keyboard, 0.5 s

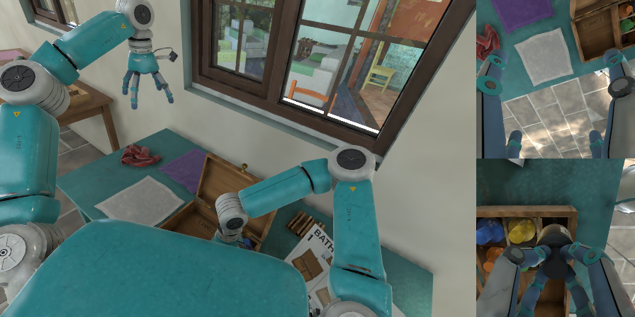R 24 655 361, -1 100 0, -99 -1 -15, 19, tips 0 -17 123, 16 0 123, 0 15 124, -16 0 123. L -243 305 666, 0 100 0, 98 0 -20, 126, tips 0 73 123, 73 0 123, 0 -73 123, -73 0 123. Base. Camera 811, 6 61 79, 100 -10 0

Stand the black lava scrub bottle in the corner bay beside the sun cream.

R> f10 x15 index 0 0 -1
